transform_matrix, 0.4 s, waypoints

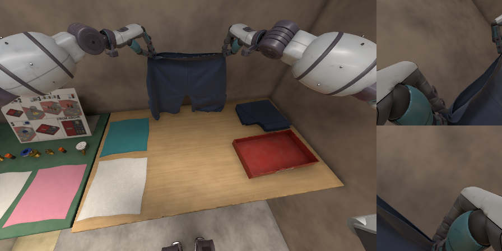R 806 -265 449, 59 18 -79, 75 22 62, 0, tips 19 47 153, 25 64 155, 9 55 78. L 836 93 449, 44 -44 -78, -54 56 -63, 0, tips 20 -47 154, 31 -64 155, 6 -61 154. Base. Camera 157 -9 696, 64 -7 -77, -12 -99 0
right matrix: -0.284 0.754 0.592 0.806 0.959 0.223 0.176 -0.265 0.001 0.618 -0.786 0.449; gripper: 0.000; thumb: 0.019 0.047 0.153; index: 0.025 0.064 0.155; middle: 0.009 0.055 0.078
left matrix: -0.715 -0.543 0.440 0.836 -0.699 0.561 -0.444 0.093 -0.006 -0.626 -0.780 0.449; gripper: 0.000; thumb: 0.020 -0.047 0.154; index: 0.031 -0.064 0.155; middle: 0.006 -0.061 0.154
base: 0.000 0.000 0.000

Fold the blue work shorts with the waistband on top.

right matrix: -0.343 0.767 0.542 0.762 0.939 0.284 0.193 -0.262 -0.005 0.575 -0.818 0.408; thumb: 0.025 0.078 0.140; index: 0.031 0.033 0.140; middle: 0.009 0.056 0.078
left matrix: -0.737 -0.545 0.400 0.792 -0.676 0.603 -0.423 0.096 -0.011 -0.583 -0.813 0.407; thumb: 0.025 -0.080 0.139; index: 0.028 -0.040 0.144; middle: 0.007 -0.052 0.149
